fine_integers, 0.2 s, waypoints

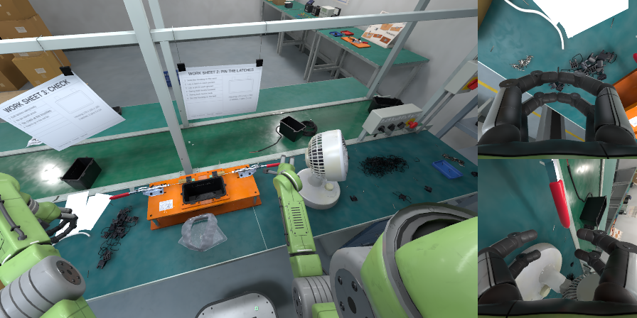R 571 -351 860, 67 -37 -64, 56 -31 77, 56, tips 18 -36 136, 18 36 136, -18 36 136, -18 -36 136. L 477 488 906, 1 0 -100, 66 -75 0, 0, tips 18 6 130, 18 -6 130, -18 -6 131, -18 6 131. Base. Head -14 49. Camera 108 -18 1539, 64 -16 -75, -25 -97 0
57057,-35143,86025,20058,11845,5497,5605,1846,-3618,13581,1842,3587,13570,-1842,3573,13569,-1842,-3593,13562,47720,48842,90649,-29360,-11137,-133,0,1843,641,13004,1842,-553,13033,-1842,-590,13054,-1842,594,13050,0,0,0,-2494,8499

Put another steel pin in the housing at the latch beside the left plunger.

57063,-35142,86024,20070,11851,5505,5547,1845,-3541,13572,1842,3612,13536,-1842,3600,13575,-1842,-3619,13568,48616,45607,93552,-30397,-8016,74,0,1843,384,12855,1842,-93,12766,-1842,-59,12787,-1842,63,12784,7,4,2,-2492,8497
